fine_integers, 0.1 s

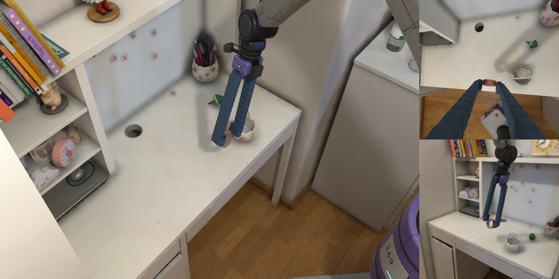R 555 -472 174, 19 13 -97, -76 -61 -23, 58. Camera 678 433 1277, -4 -62 -78, -100 7 0
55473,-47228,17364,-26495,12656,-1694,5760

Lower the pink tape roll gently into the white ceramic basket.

51329,-50702,18242,-28064,11684,-2873,5606
